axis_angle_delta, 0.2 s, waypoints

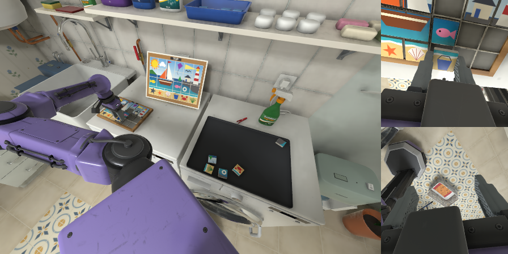R 257 -561 464, 0 0 -100, 0 -100 0, 94. L 113 703 49, 1 0 -100, 41 -91 0, 37. Base. Head 50 52. Camera 97 58 609, 39 47 -79, 77 -64 0

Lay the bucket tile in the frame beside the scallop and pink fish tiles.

right position: 0.0 0.0 0.0
left position: -0.4 0.5 -0.2; rotation: 0.35 0.42 0.84 0.8; gripper: 0.0
base: 0.0 0.0 0.0
head: -0.1 0.0
